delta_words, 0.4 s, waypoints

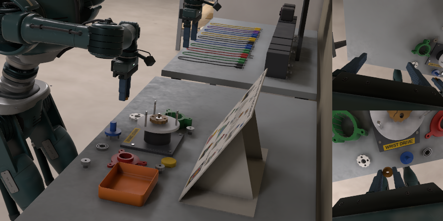R -87 603 1638, -1 100 -1, -26 -1 -97, 27. L 124 478 1923, 0 100 0, -27 0 -96, 110. Base. Camera 1540, 3 37 93, 100 -8 0

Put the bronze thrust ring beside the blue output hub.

R left 4 down 84 away 3 tipaway 0 close 8 L right 0 B500500500
